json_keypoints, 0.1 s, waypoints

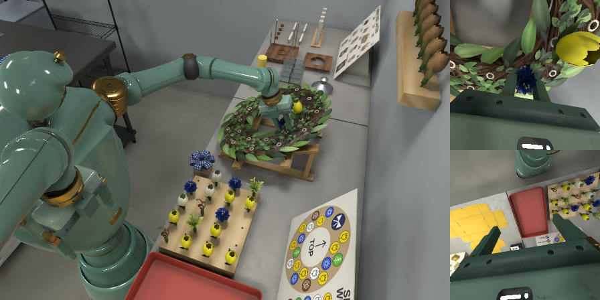R 308 -165 432, 0 0 -100, 0 100 0, 110. L 580 492 195, 44 0 -90, 90 1 44, 29. Base. Camera 662 -338 971, -24 62 -75, 94 35 -1
{"right": {"points": [307.6, -164.6, 551.6, 307.5, -229.6, 431.7, 307.5, -99.6, 431.6]}, "left": {"points": [527.4, 491.0, 303.3, 601.7, 491.8, 206.0, 557.9, 491.2, 184.7]}, "base": [0.0, 0.0, 0.000]}

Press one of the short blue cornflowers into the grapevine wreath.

{"right": {"points": [307.4, -164.5, 551.5, 307.3, -229.6, 431.5, 307.3, -99.6, 431.4]}, "left": {"points": [527.9, 491.1, 302.9, 601.1, 491.8, 204.9, 558.2, 491.2, 184.4]}, "base": [0.2, 0.0, -0.001]}
